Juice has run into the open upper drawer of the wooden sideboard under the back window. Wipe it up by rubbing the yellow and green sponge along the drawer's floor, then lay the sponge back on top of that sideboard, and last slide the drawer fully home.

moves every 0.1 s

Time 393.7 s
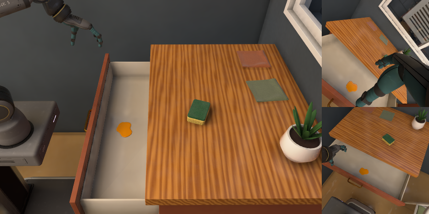C544 R435630466500600500600500501081t513490603i518589604m503590605e348598416

R501500499
R507502497
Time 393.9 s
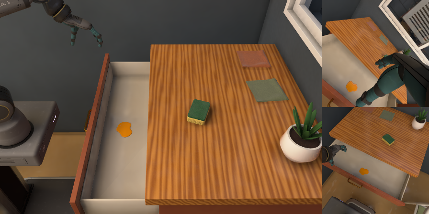C544 R435630466500600500600500501081t513490603i518589604m503590605e348598416

R516505492501502499500
R530510486501504497500
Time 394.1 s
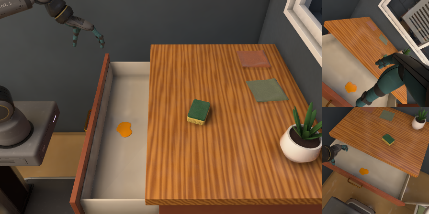C544 R438631465501600500600499500081t513490603i518589604m503590605e349598416

R543515480502505496500
R553519476502506495500
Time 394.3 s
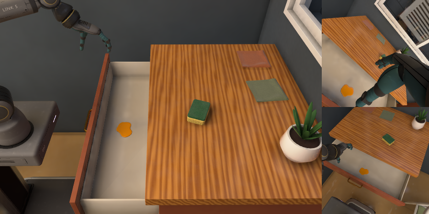C544 R445634462503600501600497497081t513490603i518589604m503590605e351598417

R559521473502506495500
R560521472501507494500
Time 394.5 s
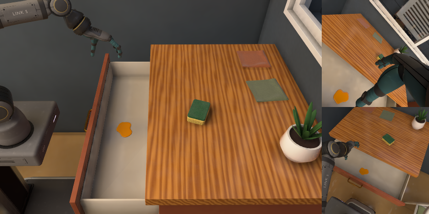C544 R453636459505600502600495494081t513490603i518589604m503590605e355597419

R561521472501507494500
R561522472501507494500
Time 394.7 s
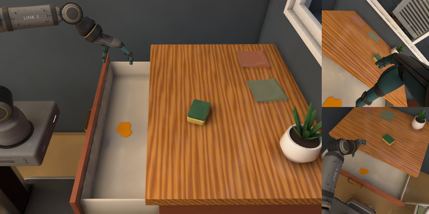C544 R466641453509600502599491489081t513490603i518589604m503590605e361597422

R561521473502507493500
R561522472501507493500
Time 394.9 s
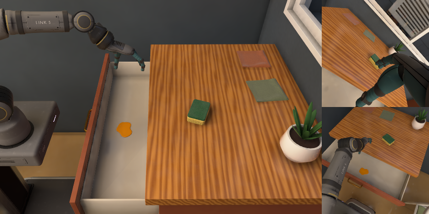C544 R476645448512599503598488484081t513490603i518589604m503590605e368597424

R561521472501507493500
R561522472501506494500
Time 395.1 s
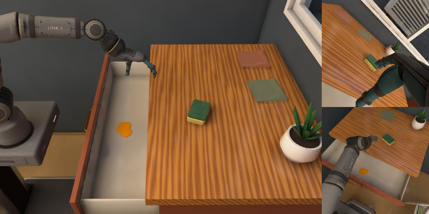C544 R487648444516599503597485480081t513490603i518589604m503590605e375599426

R561521473501506494500
R561522472501506493500
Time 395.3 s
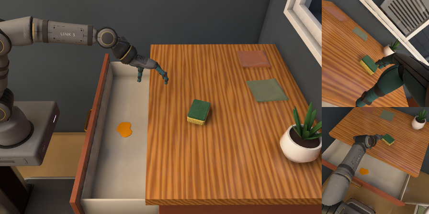C544 R497652439519598503596482477081t513490603i518589604m503590605e383601428

R560521473501507493500
R559521473501507493500
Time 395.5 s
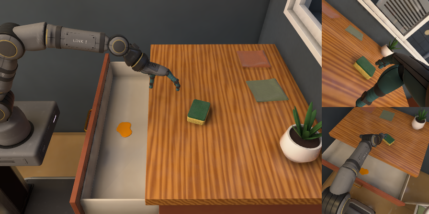C544 R505655436522598502594479474081t513490603i518589604m503590605e392605429

R557520474500506494500
R549518478500505494500
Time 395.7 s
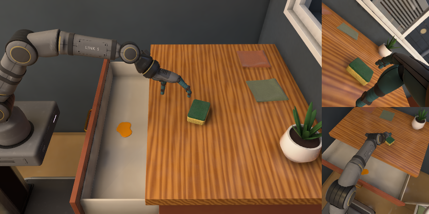C544 R517659430526597501592476470081t513490603i518589604m503590605e400611429

R538514483500504495500
R524508490
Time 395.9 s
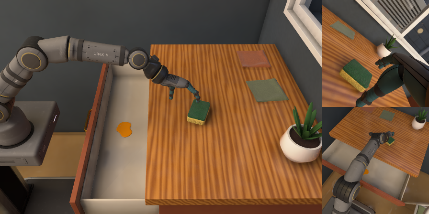C544 R523661428528596501591473468081t513490603i518589604m503590605e406616429

R512503495
hold
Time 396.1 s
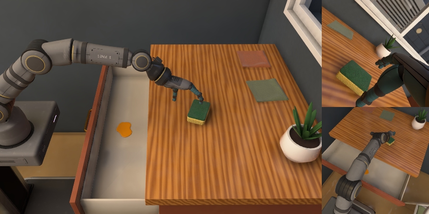C544 R525662427529596501590473467081t513490603i518589604m503590605e408619429

R501500499
hold
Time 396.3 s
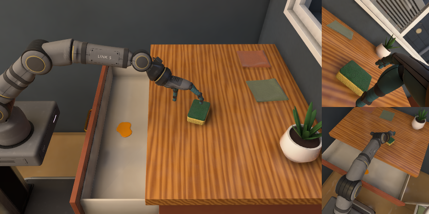C544 R525662427529596501590473467081t513490603i518589604m503590605e409619429

hold
R505502500
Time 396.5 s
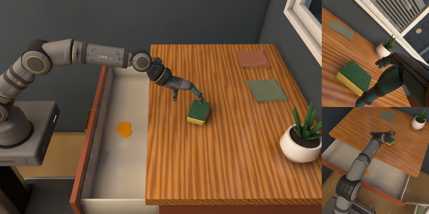C544 R525662427529596501590472467081t513490603i518589604m503590605e409619429

R512505501501500501500
R522512503502500501500
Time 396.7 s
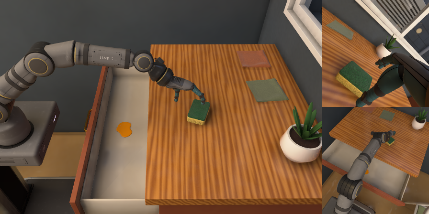C544 R527663427529596501591473467081t513490603i518589604m503590605e410621428

R530518505504500502500
R529526503
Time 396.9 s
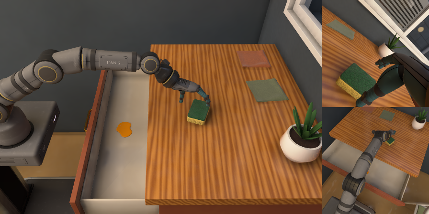C544 R531665428528596502591474467081t513490603i518589604m503590605e415628428

R521531502503499501500
R512531500
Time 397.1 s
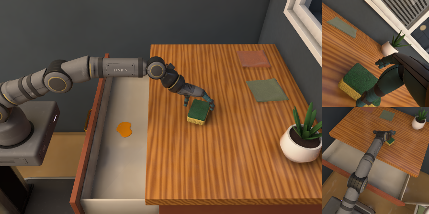C544 R536672429527596504591476467081t513490603i518589604m503590605e420637427

R505526500
R502517500
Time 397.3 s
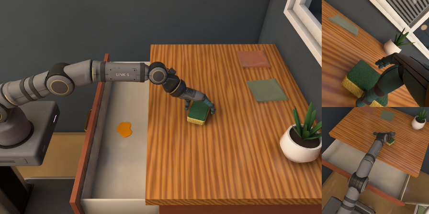C544 R537676429527596505591476467081t513490603i518589604m503590605e421640427

R500509500
hold
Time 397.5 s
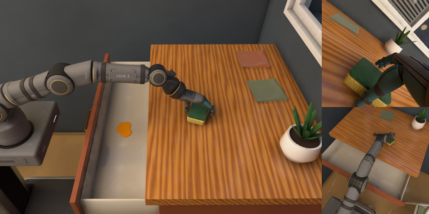C544 R537678429527596505591476467081t513490603i518589604m503590605e421640427

hold
hold
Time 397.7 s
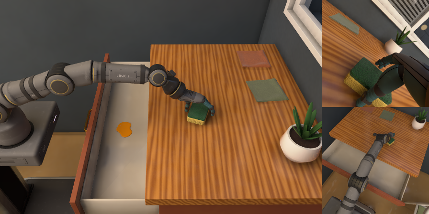C544 R537678429527596505591476467081t513490603i518589604m503590605e421640427

hold
hold
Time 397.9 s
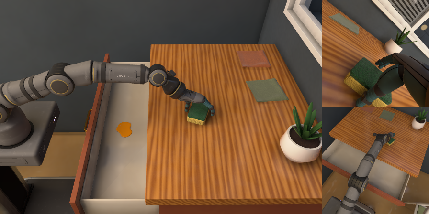C544 R537678429527596505591476467081t513490603i518589604m503590605e421640427

R500499499
hold
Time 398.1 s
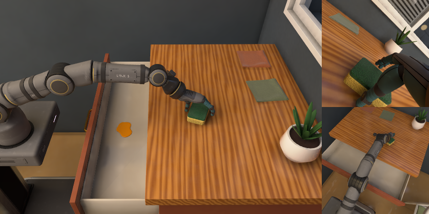C544 R537678429527596505591476467081t513490603i518589604m503590605e421640427

hold
hold
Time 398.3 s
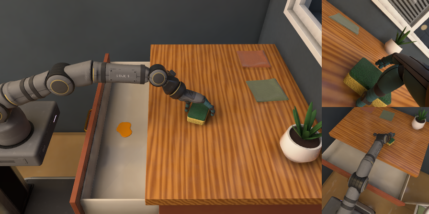C544 R537678429527596505591476467081t513490603i518589604m503590605e421640427

Rt500503501i500497501m500497500
Rt500509501i500491501m500491500
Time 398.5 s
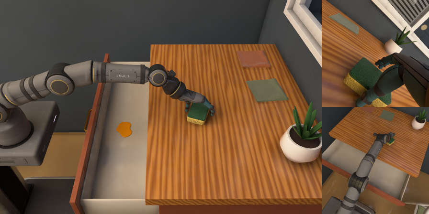C544 R537678429527596505591476467081t513491604i518587605m503588605e421640427

Rt500512501i500489501m500488500
Rt500512500i500488500m500488500
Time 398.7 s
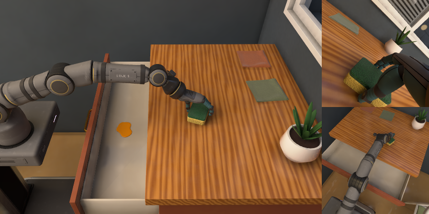C544 R537678429527596505591476467067t513499605i518579606m503580605e421640427

Rt500503500i500499500m500499500
Rt501518500i500489500m500494500
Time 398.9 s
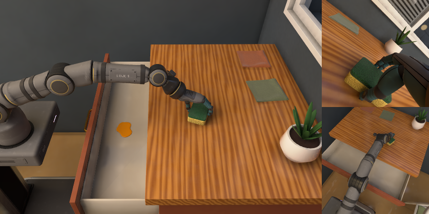C544 R537678429527596505591476467064t513501605i518578606m503578605e421640427

Rt502533496i499479499m500488499
Rt503540491i499473496m500484498
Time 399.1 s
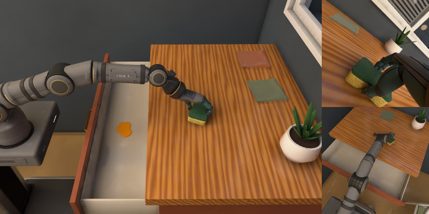C544 R537678429527596505591476467041t513516605i517568606m504572605e421640427

R499497499t502533490i500476495m500484497
R497489499t501522493m500485498
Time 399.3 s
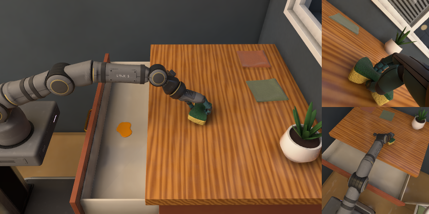C544 R537677429527596505591476467024t514526602i517561605m504566604e421640427

R493479500500501500500t500510497i500488498m500489499
R485472502500503500500t500504499i500492499m500493500
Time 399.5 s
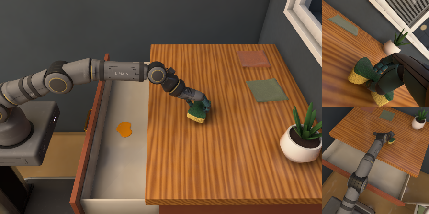C544 R536675429527596505591476467023t514526603i518559604m504563604e420638427

R475471505500506500500t500503500i500494500
R462479509500510500500t500503500i500495500m500496500
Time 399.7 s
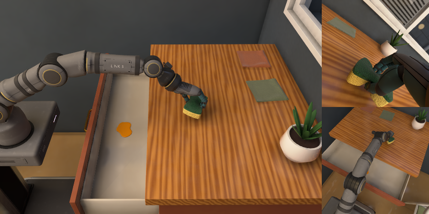C544 R532669430527596504590476463029t513520604i518560605m504562605e417631429

R451489512500514500500t500503500i500496500
R442497514500517500500i500496499
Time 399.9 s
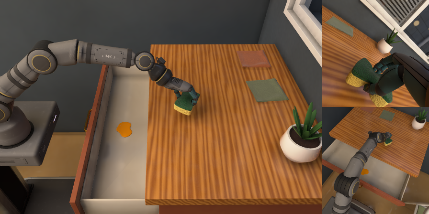C544 R523667432528596501586475456032t513517605i518561606m504563606e410622433

R438501514500518500500t500505499i500496499m500496499
R437503515500519501500t500505499i500497499
